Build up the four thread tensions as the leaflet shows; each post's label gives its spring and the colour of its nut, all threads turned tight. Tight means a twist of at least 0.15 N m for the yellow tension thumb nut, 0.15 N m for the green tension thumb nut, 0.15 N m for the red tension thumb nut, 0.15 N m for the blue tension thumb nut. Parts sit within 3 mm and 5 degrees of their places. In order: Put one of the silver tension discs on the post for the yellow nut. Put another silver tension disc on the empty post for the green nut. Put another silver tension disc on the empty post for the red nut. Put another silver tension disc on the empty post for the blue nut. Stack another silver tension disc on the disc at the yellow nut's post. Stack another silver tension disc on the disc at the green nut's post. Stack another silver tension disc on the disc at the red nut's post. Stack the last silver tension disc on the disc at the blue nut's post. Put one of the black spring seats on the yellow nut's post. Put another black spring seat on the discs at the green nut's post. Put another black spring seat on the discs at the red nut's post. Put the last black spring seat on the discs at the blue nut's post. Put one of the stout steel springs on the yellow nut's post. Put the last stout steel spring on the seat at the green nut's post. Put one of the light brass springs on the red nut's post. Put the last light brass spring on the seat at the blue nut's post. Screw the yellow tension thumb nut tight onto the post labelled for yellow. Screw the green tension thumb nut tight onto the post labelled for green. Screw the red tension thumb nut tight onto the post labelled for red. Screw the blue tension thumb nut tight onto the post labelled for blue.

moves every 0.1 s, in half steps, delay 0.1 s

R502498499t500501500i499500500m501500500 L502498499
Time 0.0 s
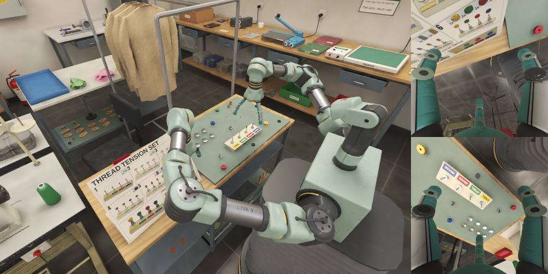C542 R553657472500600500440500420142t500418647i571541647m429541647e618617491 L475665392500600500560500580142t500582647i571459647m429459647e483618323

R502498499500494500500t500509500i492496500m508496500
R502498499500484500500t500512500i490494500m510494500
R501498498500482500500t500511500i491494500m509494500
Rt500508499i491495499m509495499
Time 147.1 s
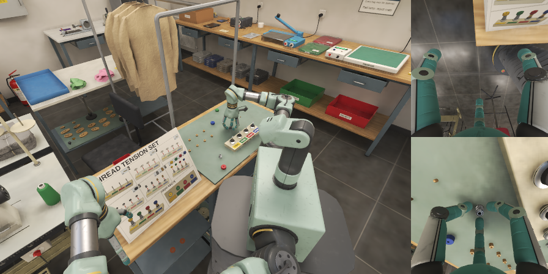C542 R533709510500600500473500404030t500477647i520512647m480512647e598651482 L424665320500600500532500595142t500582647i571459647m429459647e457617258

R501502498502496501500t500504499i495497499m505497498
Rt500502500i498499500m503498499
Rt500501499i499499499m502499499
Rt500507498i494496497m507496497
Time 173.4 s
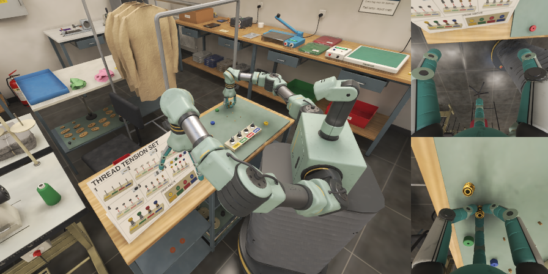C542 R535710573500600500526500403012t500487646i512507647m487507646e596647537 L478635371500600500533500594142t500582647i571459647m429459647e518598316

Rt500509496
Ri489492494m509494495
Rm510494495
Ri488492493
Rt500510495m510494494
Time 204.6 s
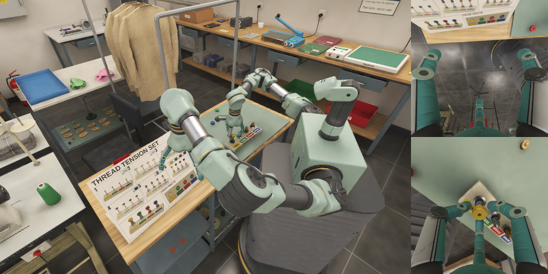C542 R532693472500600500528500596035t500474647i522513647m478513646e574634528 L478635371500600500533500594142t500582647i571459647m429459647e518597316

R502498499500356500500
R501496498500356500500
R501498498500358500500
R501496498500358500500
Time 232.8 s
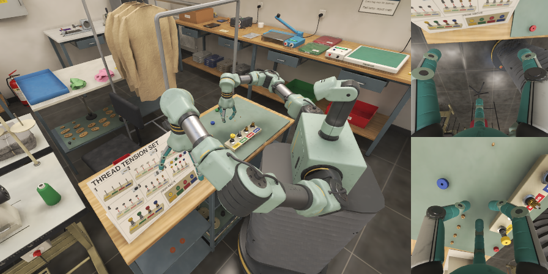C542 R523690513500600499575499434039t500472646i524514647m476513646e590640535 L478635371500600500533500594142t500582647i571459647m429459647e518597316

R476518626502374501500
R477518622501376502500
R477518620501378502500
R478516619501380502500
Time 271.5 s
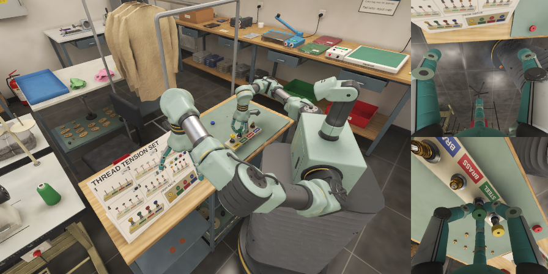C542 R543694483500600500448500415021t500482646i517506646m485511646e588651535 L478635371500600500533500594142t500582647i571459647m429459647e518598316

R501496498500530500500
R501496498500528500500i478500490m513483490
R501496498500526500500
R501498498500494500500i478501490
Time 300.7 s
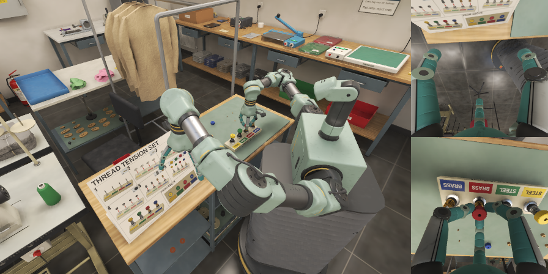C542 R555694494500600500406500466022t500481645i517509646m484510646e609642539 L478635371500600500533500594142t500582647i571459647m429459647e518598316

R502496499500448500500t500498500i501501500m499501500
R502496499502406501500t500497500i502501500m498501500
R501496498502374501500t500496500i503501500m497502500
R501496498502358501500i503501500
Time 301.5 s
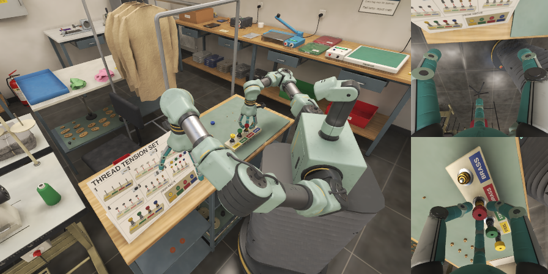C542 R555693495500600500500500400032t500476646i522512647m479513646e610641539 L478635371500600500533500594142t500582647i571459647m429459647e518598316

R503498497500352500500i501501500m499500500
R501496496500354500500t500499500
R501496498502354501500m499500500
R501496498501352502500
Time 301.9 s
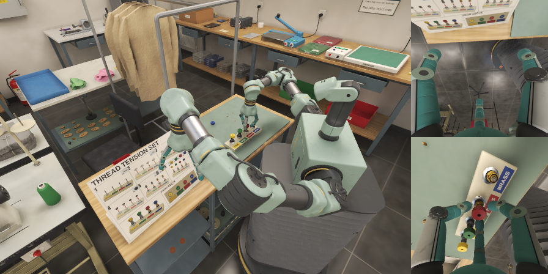C542 R555693495500600500573500432035t500475647i522513647m478513646e610639538 L478635371500600500533500594142t500582647i571459647m429459647e518598316

R501498498501352502500e497488497
R502498499500352500500
R502498499500354500500
R502496499500354500500
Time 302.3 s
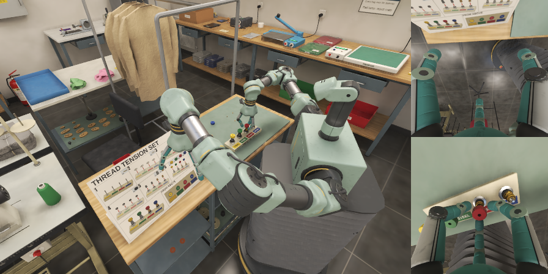C542 R555694495500600500600500507035t500474646i523513647m478513646e610638538 L478635371500600500533500594142t500582647i571459647m429459647e518598316

R501496498500352500500
R502498499500352500500
R501498498502352501500
R501498498502352501500e496486499
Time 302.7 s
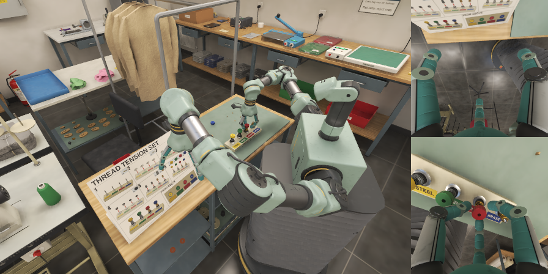C542 R555694495500600500562500578035t500474646i523513647m478513646e610637538 L478635371500600500533500594142t500582647i571459647m429459647e518598316

R501496498500352500500
R503496497500354500500
R502496499500354500500
R502498499500354500500
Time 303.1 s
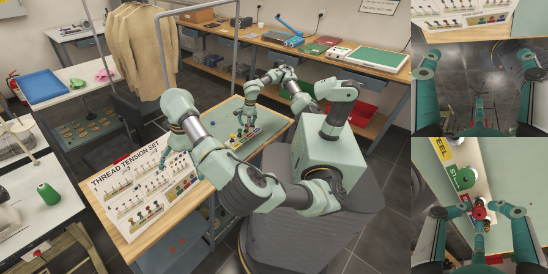C542 R555693495500600500485500599035t500474646i523513647m478513646e610635538 L478635371500600500533500594142t500582647i571459647m429459647e518597316

R502498499500352500500
R501498498500352500500e495486496
R501498496500352500500
R501496498500360500500t500504500i496498500m503498500
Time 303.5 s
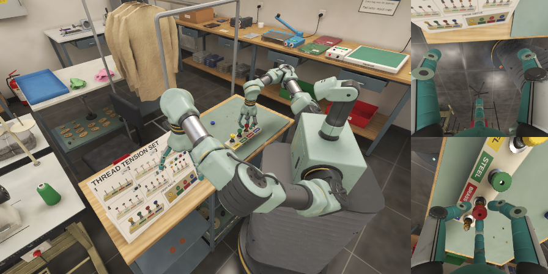C542 R555694495500600500417500556035t500474646i523513647m478513646e610634538 L478635371500600500533500594142t500582647i571459647m429459647e518598316

R502496499500402500500t500505500i495498500m504498500
R502496499500456500500i495497500
R502498499500528500500t500505500i495497500m504498500
R501498498500586500500t500501500i498499499m501500500
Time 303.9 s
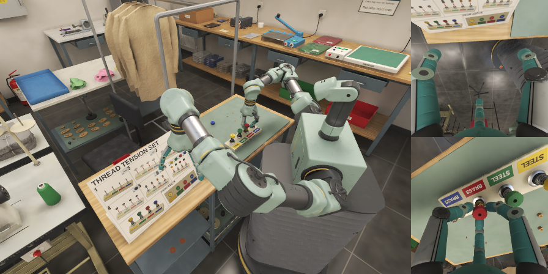C542 R555693495500600500403500523026t500479647i518510647m481511646e610634538 L478635371500600500533500594142t500582647i571459647m429459647e518598316

R501498498500626500500t500504498i494497497m505497498
R501498498500642500500t500504498i493497496m505497497
R502498499500646500500t500505498i491497496m506496497e498506501
R502496499500646500500t500505498i490497496m507495497
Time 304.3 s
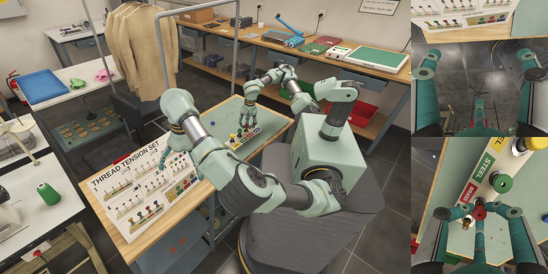C542 R555694495500600499442501582023t500481646i517509646m483510646e610635538 L478635371500600500533500594142t500582647i571459647m429459647e518598316

R502496499500646500500t500507497i489496495m508494496
R502496499500648500500t500508497i488496495m509494496
R502496499500648500500t500509496i487495494m510493495
R502496499500648500500i486495494m511493494e494502498
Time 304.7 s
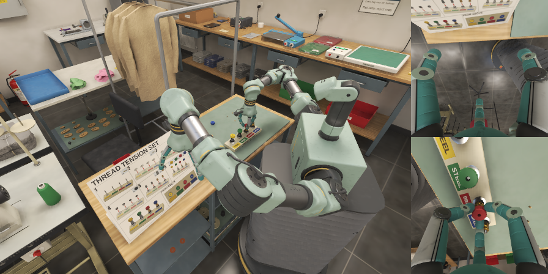C542 R555694495500600499521501598022t500481646i517509646m484510646e610637538 L478635371500600500533500594142t500582647i571459647m429459647e518598316

R502496499500648500500
R503496497500648500500
R503496497500648500500
R503496497500646500500
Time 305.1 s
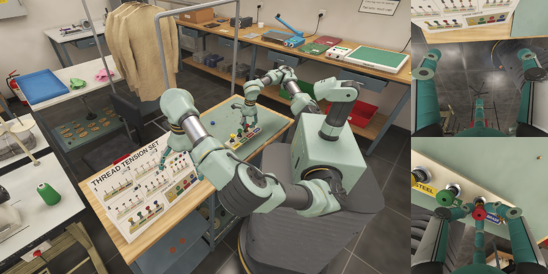C542 R555694495500600499586501551022t500481646i517509646m484510646e610637538 L478635371500600500533500594142t500582647i571459647m429459647e518598316

R502496499500646500500
R503496497500646500500e496504501
R501496496500648500500
R501496498500648500500
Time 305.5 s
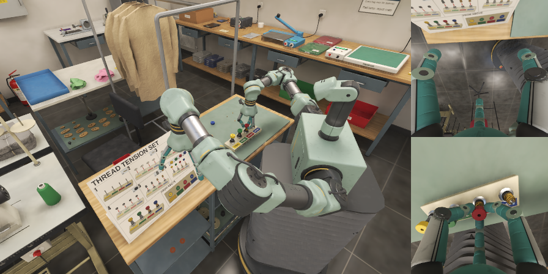C542 R555694495499600500596500473022t500481646i516509646m484510646e610639538 L478635371500600500533500594142t500582647i571459647m429459647e518597316

R501496498500648500500
R501496498500648500500
R501496498500648500500e496502501
R501496498498648499500
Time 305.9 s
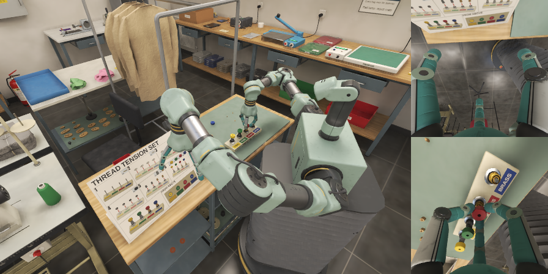C542 R555694495500600500545500411022t500481646i516509646m484510646e610640539 L478635371500600500533500594142t500582647i571459647m429459647e518597316

R501496498498646499500m511492494
R501496498500646500500
R501496498500648500500
R501496498500648500500
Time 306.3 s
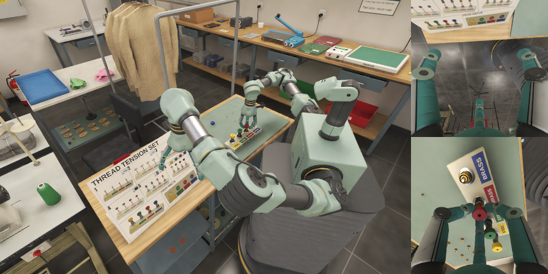C542 R555694495500600500466500406022t500482646i516509646m484510646e609641539 L478635371500600500533500594142t500582647i571459647m429459647e518597316

R501496498500648500500e498504501
R502496499500640500500
R502496499500602500500
hold
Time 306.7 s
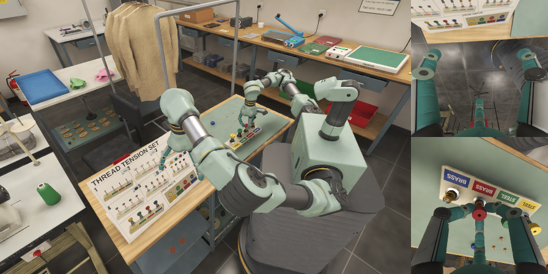C542 R555694494500600500410500456022t500482646i516509646m484510646e609642539 L478635371500600500533500594142t500582647i571459647m429459647e518598316

R502496499500522500500t500507497i489496495m508493495
Rt500508497i487495494m510492495
Rt500508496m511492494
hold
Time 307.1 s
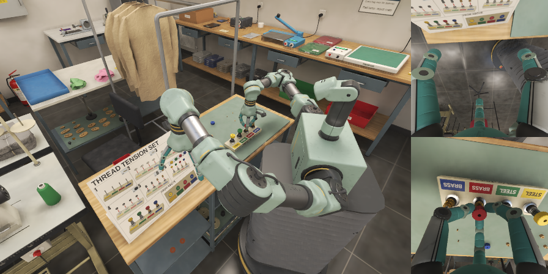C542 R555694494500600500406500465022t500482646i516510646m483510646e609642539 L478635371500600500533500594142t500582647i571459647m429459647e518597316

R500496500500498500500t500504498i493497497m506496497
R500496500500494500500t500500501i500499500m500499500
R502496501500468500500t500498500i501501500m499501500
R502496499502426501500t500497500i502502500m497501500
R502496499502388501500t500496500i503502500m497502500
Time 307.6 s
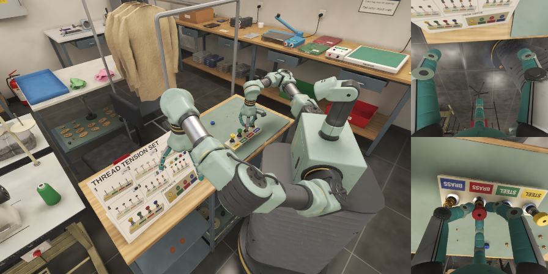C542 R555694495500600499410500457025t500480646i518511647m482510646e609642539 L478635371500600500533500594142t500582647i571459647m429459647e518597316

R501498498502364501500t500497500m497502500
R501498498500356500500t500498500i503501500
R501496498500352500500t500498500m498501500e500488500
R502496499500352500500
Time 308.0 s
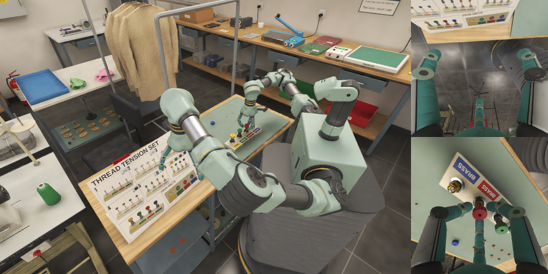C542 R555694495500600500461500408032t500476646i521512647m479512646e609641539 L478635371500600500533500594142t500582647i571459647m429459647e518598316

R502496499500352500500t500498500
R503498497500354500500
R501498496500354500500
R501498496502352501500i501500500
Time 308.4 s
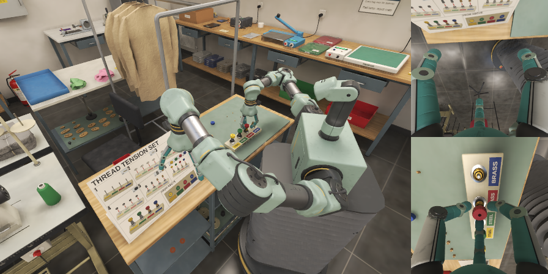C542 R555694495500600499541499409035t500474646i522513647m478513646e610640538 L478635371500600500533500594142t500582647i571459647m429459647e518598316

R501496498502352501500m499500501e496486499
R502496499501352502500
R502496499500352500500
R502498499500354500500
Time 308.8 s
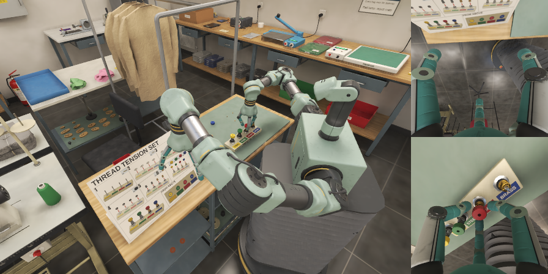C542 R555694495500600500595500469036t500474646i523513647m477513647e610638538 L478635371500600500533500594142t500582647i571459647m429459647e518598316

R501498498500354500500
R501498498500354500500
R501496498500352500500
R502496499500352500500e500490500
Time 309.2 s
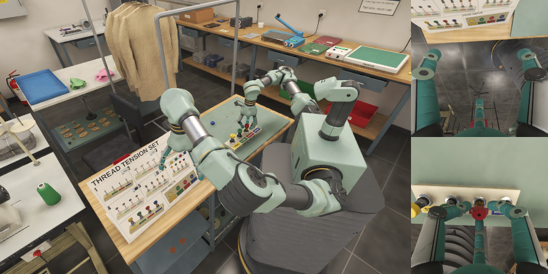C542 R555694495500600500588500548036t500474646i523513647m477513647e610638538 L478635371500600500533500594142t500582647i571459647m429459647e518598316

R502496499500352500500
R502498499500352500500
R501498498500352500500
R501498498499352502500e499488498
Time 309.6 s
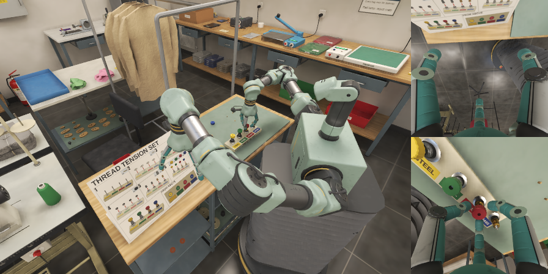C542 R555694495500600500524500597036t500474646i523513647m477513647e610636538 L478635371500600500533500594142t500582647i571459647m429459647e518598316

R501496498499354502500
R503496497499354502500
R503496497502354501500
R501498498502352501500
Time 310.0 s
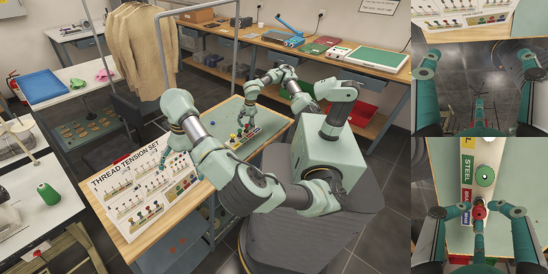C542 R555694495500600499446500584036t500474646i523513647m477513647e611635538 L478635371500600500533500594142t500582647i571459647m429459647e518598316

R501498498502352501500
R501498498500378500500t500504501i495498500m505497500
hold
Rt500504500m505497499
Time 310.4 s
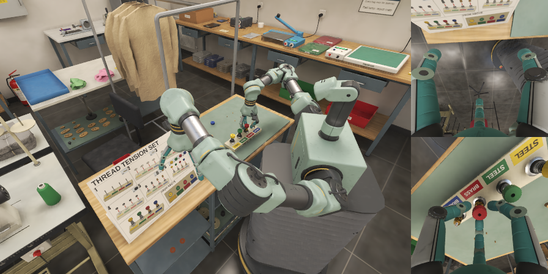C542 R555694495500600500403500523032t500476647i521512647m479512647e610634538 L478635371500600500533500594142t500582647i571459647m429459647e518598316

Rt500503500m502499500
Rt500506498i494496497m507496497
Rt500503500i497498500m503499500
Rt500506498i493496497m507496497
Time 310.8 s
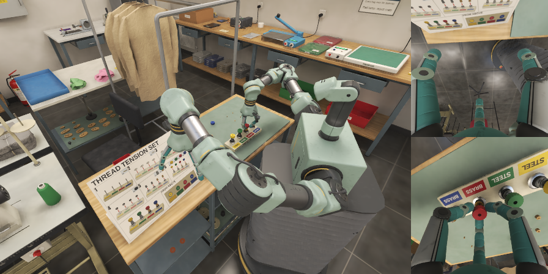C542 R555694495500600499401500515023t500480647i517510647m483509647e610634538 L478635371500600500533500594142t500582647i571459647m429459647e518598316

Rt500511494i486492492m515492492
R502496499500508500500t500515492i482489489m519490489
R502496499500546500500t500513494i484491491m516491491e498494499
R502496499500588500500t500513494i483490490m517490490
R501496498500622500500t500515493i480490489m519488489
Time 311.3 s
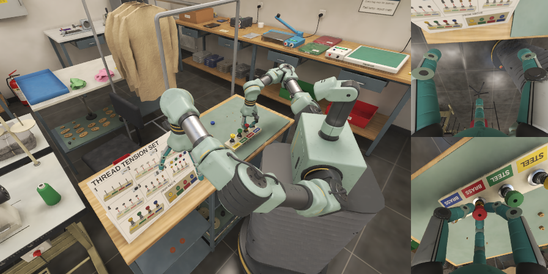C542 R555694495500600499406500534021t500481646i517508646m485510646e611634538 L478635371500600500533500594142t500582647i571459647m429459647e518597316

R502496499500638500500t500510496i486494493m512491493
R502496499500642500500
R502496499500644500500t500511495i485494492m513491492
R502496499500644500500t500512494i483494491m515490491
